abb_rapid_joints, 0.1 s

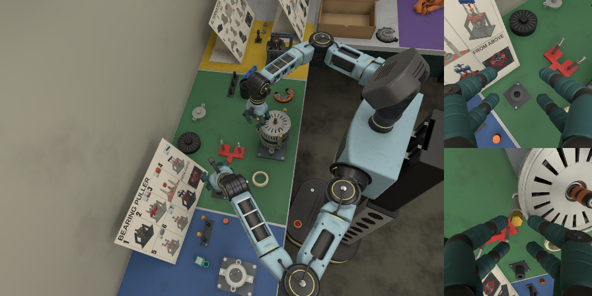R joints 90 20 -85 90 -89 90 78, 471 -9 179, 1 9 -100, -99 13 0, 21, tips 18 -19 131, 19 19 131, -19 18 131, -19 -19 131. L joints 81 91 -76 126 -95 53 -77, 494 299 236, 61 -28 -74, -42 -91 0, 47, tips 19 32 131, 19 -32 131, -19 -32 131, -19 32 131. Torso joints 707. Base. Camera 168 585 1198, 32 -36 -88, -87 -48 -12
T_ROB_R: MoveAbsJ [90.1,20.3,-85.5,90.5,-88.8,89.7,78.0], vmax, fine, tool0;
T_ROB_R: g_MoveTo 21.2;
T_ROB_R: Set_thumb [18.3,-18.7,131.0];
T_ROB_R: Set_index [18.6,18.7,130.9];
T_ROB_R: Set_middle [-18.6,18.2,130.5];
T_ROB_R: Set_ring [-18.6,-18.7,130.6];
T_ROB_L: MoveAbsJ [81.0,91.2,-75.6,126.1,-95.1,52.7,-77.5], vmax, fine, tool0;
T_ROB_L: g_MoveTo 47.2;
T_ROB_L: Set_thumb [18.7,31.9,131.3];
T_ROB_L: Set_index [18.6,-31.6,131.1];
T_ROB_L: Set_middle [-18.6,-32.0,131.1];
T_ROB_L: Set_ring [-18.6,32.2,131.0];
Set_torso [706.6];
Set_base [0.0,0.0,0.0];

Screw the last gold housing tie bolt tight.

T_ROB_R: MoveAbsJ [89.5,20.1,-84.7,90.3,-86.8,91.8,42.2], vmax, fine, tool0;
T_ROB_R: Set_thumb [18.3,-18.6,131.1];
T_ROB_R: Set_index [18.6,18.9,130.8];
T_ROB_R: Set_middle [-18.6,18.3,130.5];
T_ROB_R: Set_ring [-18.6,-18.7,130.5];
T_ROB_L: Set_thumb [18.7,31.6,131.6];
T_ROB_L: Set_index [18.6,-31.8,131.2];
T_ROB_L: Set_middle [-18.6,-32.3,131.4];
T_ROB_L: Set_ring [-18.6,32.5,131.3];
Set_base [0.0,-0.1,0.0];
